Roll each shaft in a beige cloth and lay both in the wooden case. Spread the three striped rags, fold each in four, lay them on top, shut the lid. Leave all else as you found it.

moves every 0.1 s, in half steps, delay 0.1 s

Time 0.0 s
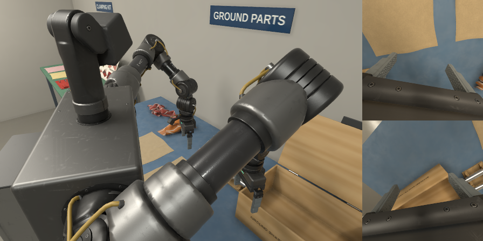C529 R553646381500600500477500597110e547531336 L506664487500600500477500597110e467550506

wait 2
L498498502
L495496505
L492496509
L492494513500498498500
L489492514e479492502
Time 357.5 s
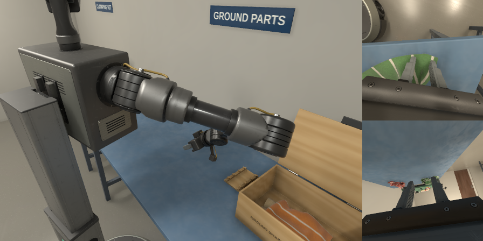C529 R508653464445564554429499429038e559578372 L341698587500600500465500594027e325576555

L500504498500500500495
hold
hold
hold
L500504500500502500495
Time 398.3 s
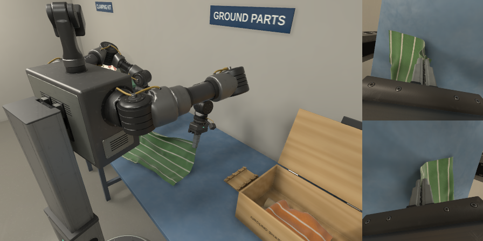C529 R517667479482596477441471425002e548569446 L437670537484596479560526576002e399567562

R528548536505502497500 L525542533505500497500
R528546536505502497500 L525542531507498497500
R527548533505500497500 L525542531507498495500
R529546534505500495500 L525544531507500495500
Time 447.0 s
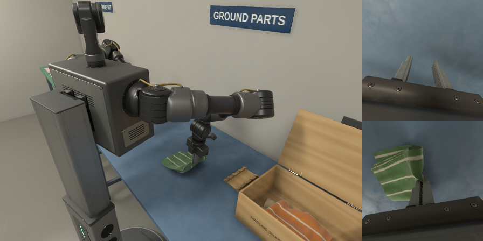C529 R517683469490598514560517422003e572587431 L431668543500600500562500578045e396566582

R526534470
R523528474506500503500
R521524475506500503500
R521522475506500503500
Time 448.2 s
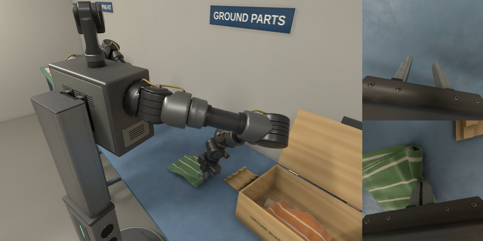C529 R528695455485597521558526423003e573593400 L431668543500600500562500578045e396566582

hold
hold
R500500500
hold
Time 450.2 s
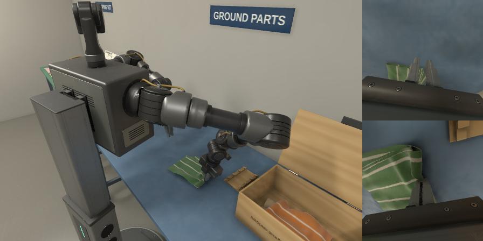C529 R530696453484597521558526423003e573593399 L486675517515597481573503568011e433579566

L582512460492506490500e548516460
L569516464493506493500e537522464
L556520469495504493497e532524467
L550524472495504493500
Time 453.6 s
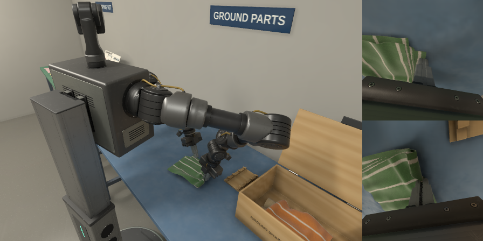C529 R530696453484597521558526423003e573593399 L521697496526591466580500561000e453601540

L484504507
L486504508
L491504505
hold
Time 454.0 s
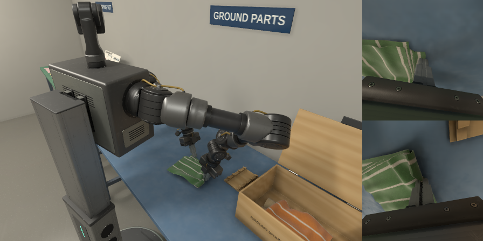C529 R529696453484597521558526423003e573593399 L518697497526591466579500561000e452601542

hold
hold
L492504501
L486504498
L484504497
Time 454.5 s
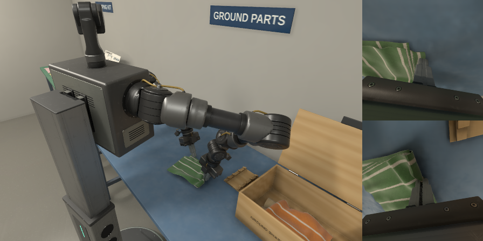C529 R529696453484597521558526423003e573593399 L518697497526591466580500561000e451601543

L484502497
L488492500
L491478503
L495468505
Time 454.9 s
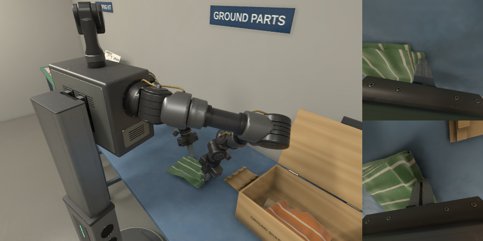C529 R529696453484597521558526423003e573593399 L515696497526591467579500561000e450601545

R500500500500500500510 L495464507
R503500496500500500508 L490466510
R505500495500500500517 L481466515502500502510
R505500493 L469466527505498505508
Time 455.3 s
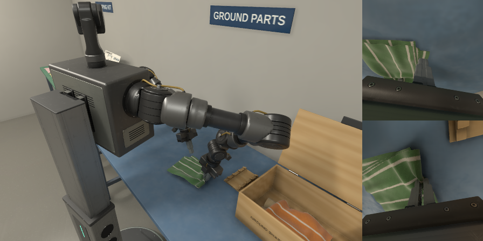C529 R530696453484597520558526423013e573593399 L514690498526591467579500561000e449596548

R506500491500500500516 L457464537509494508512e484454532
R506500491 L445460545510494510500
R506500491500500500509 L436456552510494512512
R506500491 L431454555510492512500
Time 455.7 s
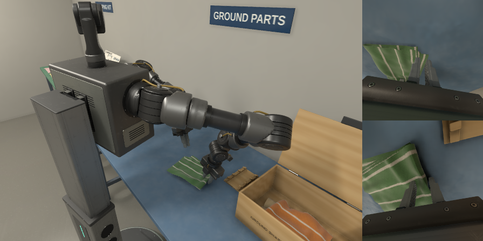C529 R531696452484597520558526423028e573592397 L506682505522593472578500563012e445588555

R506500491500500500508 L431454557512492514506
R505500493 L431454557512492514500
R508500489500500500509 L433454555512494512504e470440529
R508500489 L441458548510494512500
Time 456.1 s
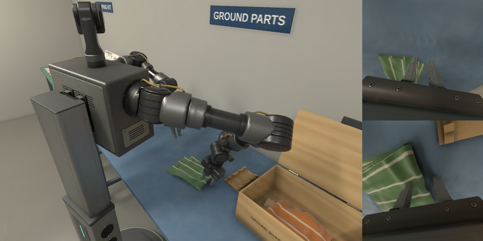C529 R532696450484597521558526423045e573592395 L492673516516597481574501567024e438578563

R508502489498500498500 L448464541510494512500
R503492494495500495500 L459472533506494509500
R500482500489500492500 L469480525505496507500
R495472507486500489500 L483488515
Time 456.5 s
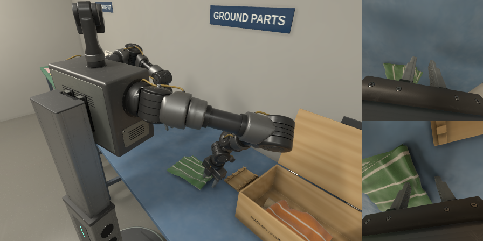C529 R533695448485597519559524423054e573591394 L482666525510599488571502570028e432569567

R494470509484500487500 L493496505502500502503
R495470507484500489500
R497474506486500489500
R500482502
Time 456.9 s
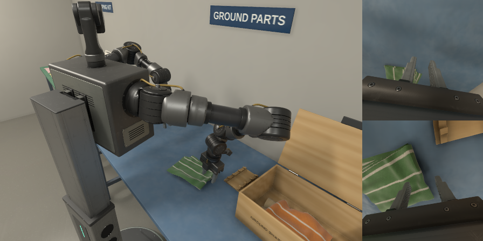C529 R532690450493599510560512421054e575588405 L480664527508599489570502571031e431567567

hold
R500498498498500500500
R498500500
hold
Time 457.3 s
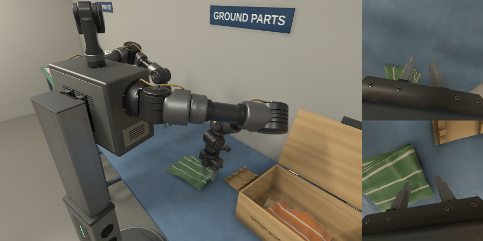C529 R532687450496600506560507420054e575587410 L480664526508599489570502571031e431567567

hold
hold
R500500500
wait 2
R497510506500492500500
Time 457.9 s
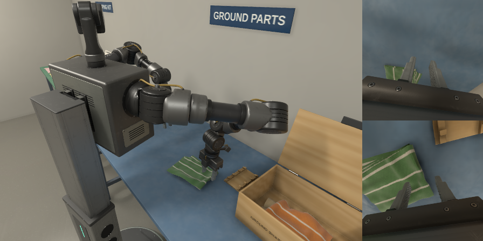C529 R532687450496600505560507421054e575587410 L480664526508599489570502571031e431567567

R492520513500486500500
R489526516498480498500
R491526517498480498500
R494524513500484500500
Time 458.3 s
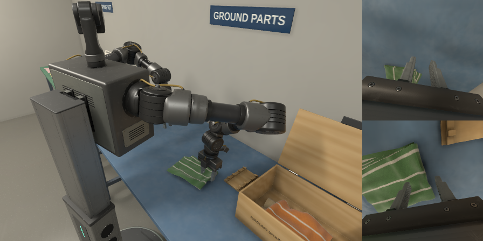C529 R531691452495600505567507426054e574589414 L480664526508599489570502571031e431567567

R495522507500492500500
R498518502
R500516500
R500512500e499504504
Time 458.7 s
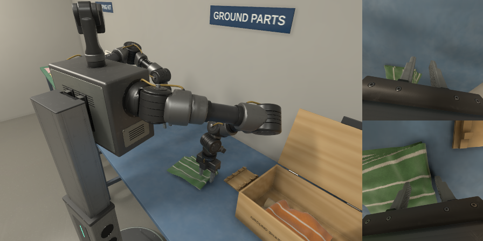C529 R530695453496600504572506431054e573592417 L480664526508599489570502571031e431567567

R498510500e499502504
R500508502
R498508500
hold
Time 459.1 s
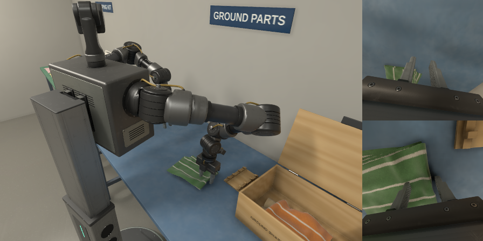C529 R530697454496600504572506431054e573593418 L480664527508599489570502571031e431567567

hold
hold
R498504500500500500495
R498504502500500500491
R495504503
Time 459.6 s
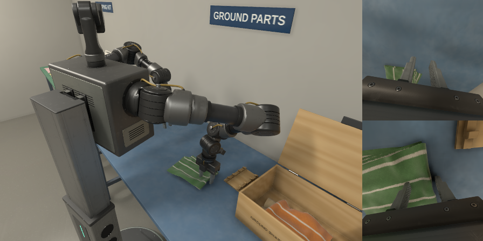C529 R530698454496600504572505431051e573593418 L480664526508599489570502571031e431567567

R495504503500500502494
R495504505
R497504504500500500496
R495504503
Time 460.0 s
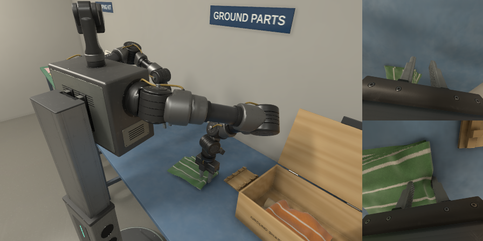C529 R529697455495600504572506431035e573594419 L480664526508599489570502571031e431567567

R495504503500500500495
R495504505
R497504504498500500496
R495504503
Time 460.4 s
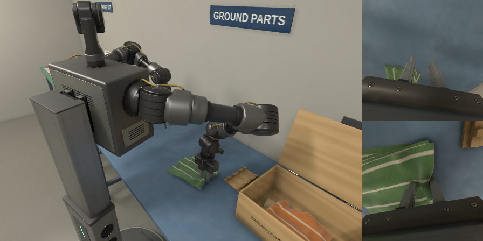C529 R528697455495600505572507431027e573594420 L480664526508599489570502571031e431567567

R497504504500500498495
R495504505
R497504504500500500495
R497504504
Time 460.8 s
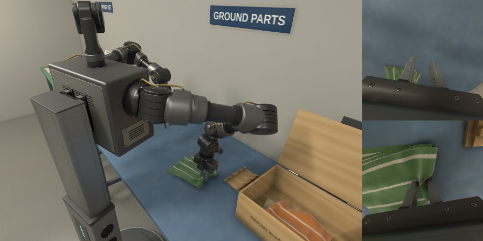C529 R527697456496600505572506431018e572594421 L480664526508599489570502571031e431567567

R497506504500500500495
R495506505
R495504505498500500493
R493506507498500500493
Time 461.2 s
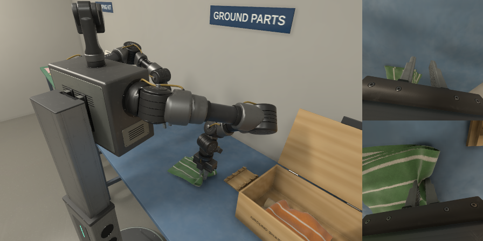C529 R526697457495600505572506431008e572595422 L480664526508599489570502571031e431567567

R492506511
hold
hold
R498506500500500500490
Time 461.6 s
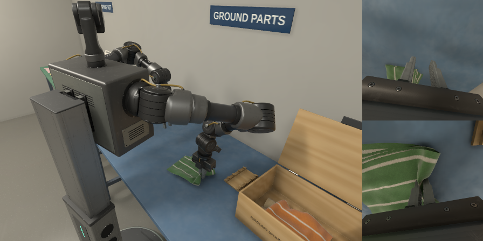C529 R525697458496600504572506431006e572595425 L480664526508599489570502571031e431567567

hold
hold
hold
R500504502 L500498502
R500492502e500490502 L500488500e498486500
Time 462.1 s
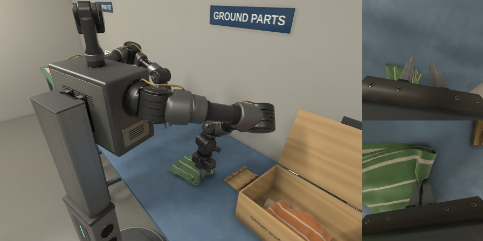C529 R525697458496600504572506431004e572595425 L480664526508599489570502571031e431567567

R500476502e500472502 L500470500e500470500
R500456500e500454502 L500454500e500452500
R498444500e502446500 L500444500e498446502
R498442500e502446500 L498444500e498446502
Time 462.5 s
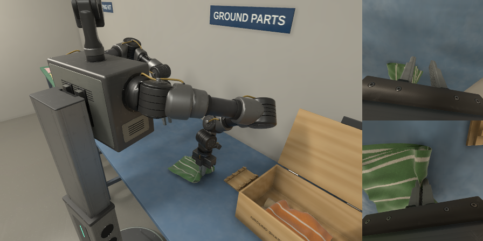C529 R525691458495600504572506431004e571590425 L480658527508599489570502571031e431562567

R500446500e502448500 L498446500e498448502
R500456500e500454500 L500456500e500456500
R500470500e498466500 L500470500e502468500
Re498482500 Le500484498
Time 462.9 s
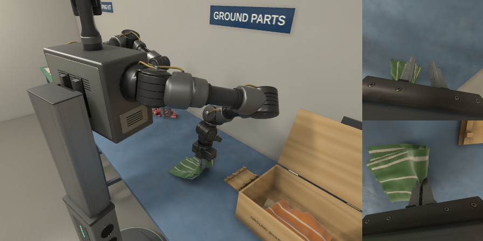C529 R525681458496600504572506431004e572580425 L480648527508599489570502571031e431552568

hold
L500502500
hold
hold
R500498500
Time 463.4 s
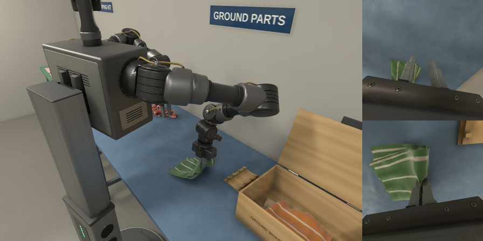C529 R525681458495600504572506431004e571578425 L480647527508599489570502571031e431550567

R503486505500502500500
R506472509
R512456514500504498500
R513450517
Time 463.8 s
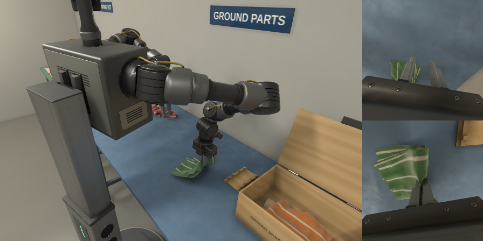C529 R526677459496600504572506431004e572576426 L480647526508599489570502571031e431550567

R515446519500504498500
R517446517
R520446516500504500500
R524446514500504500500e507448497
